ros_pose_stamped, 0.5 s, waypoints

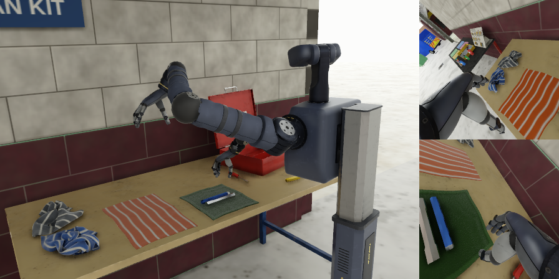R 559 6 85, 0 0 -100, 89 46 0, 49, tips 15 15 124, 21 78 125, 4 78 125, -13 79 122, -28 81 109. L 520 421 434, 0 0 -100, -54 -84 0, 96, tips 15 12 123, 21 -106 124, 4 -106 125, -13 -107 122, -28 -104 102. Base. Camera -586 1136 697, 71 -65 -25, -68 -73 -4
right_pose: {position: {x: 0.5593, y: 0.0061, z: 0.0853}, orientation: {x: 0.519, y: 0.855, z: -0.001, w: 0.002}}
right_gripper: {position: 0.0486}
right_thumb: {thumb_x: 0.0146, thumb_y: 0.0146, thumb_z: 0.1242}
right_index: {index_x: 0.0213, index_y: 0.0783, index_z: 0.1250}
right_middle: {middle_x: 0.0035, middle_y: 0.0783, middle_z: 0.1248}
right_ring: {ring_x: -0.0128, ring_y: 0.0785, ring_z: 0.1218}
right_little: {little_x: -0.0278, little_y: 0.0807, little_z: 0.1094}
left_pose: {position: {x: 0.5203, y: 0.4207, z: 0.4338}, orientation: {x: -0.959, y: 0.282, z: -0.001, w: 0.002}}
left_gripper: {position: 0.0960}
left_thumb: {thumb_x: 0.0150, thumb_y: 0.0120, thumb_z: 0.1231}
left_index: {index_x: 0.0211, index_y: -0.1056, index_z: 0.1242}
left_middle: {middle_x: 0.0040, middle_y: -0.1062, middle_z: 0.1253}
left_ring: {ring_x: -0.0125, ring_y: -0.1069, ring_z: 0.1215}
left_little: {little_x: -0.0281, little_y: -0.1044, little_z: 0.1022}
base: {forward: 0.0000, left: 0.0000, turn_left: 0.000}

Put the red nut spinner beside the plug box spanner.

right_pose: {position: {x: 0.6161, y: -0.1128, z: 0.0937}, orientation: {x: 0.251, y: 0.968, z: 0.001, w: 0.001}}
right_gripper: {position: 0.0487}
right_thumb: {thumb_x: 0.0145, thumb_y: 0.0140, thumb_z: 0.1243}
right_index: {index_x: 0.0213, index_y: 0.0783, index_z: 0.1249}
right_ring: {ring_x: -0.0128, ring_y: 0.0786, ring_z: 0.1218}
right_little: {little_x: -0.0270, little_y: 0.0806, little_z: 0.1092}
left_pose: {position: {x: 0.5203, y: 0.4206, z: 0.4335}, orientation: {x: -0.959, y: 0.282, z: -0.001, w: 0.002}}
